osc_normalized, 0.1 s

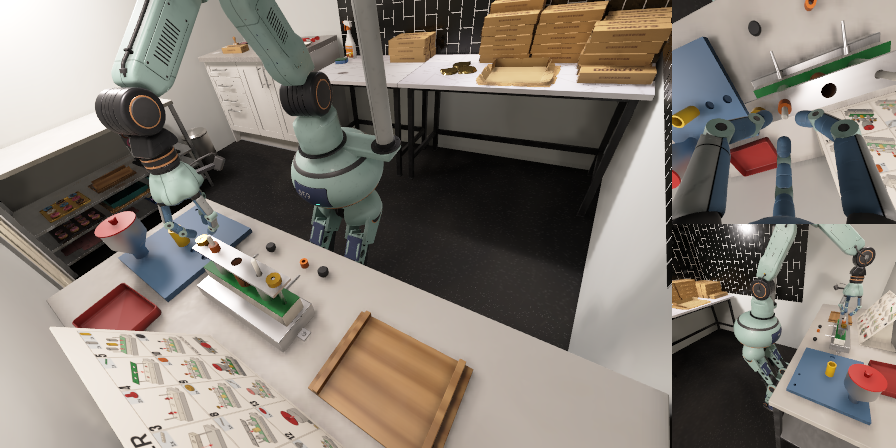R 449 77 1017, -1 0 -100, 76 65 -1, 31, tips 0 -24 147, 20 12 147, -20 12 147. Base. Camera 633 653 1397, -54 -53 -65, -58 79 -17

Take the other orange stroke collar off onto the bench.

[0.003, 0.002, -0.058, 0.000, 0.000, 0.000, 0.56, 0.000, 0.000, 0.000, 0.000, 0.000, 0.000, 0.000, 0.000, 0.000, 0.000, 0.000, 0.000]
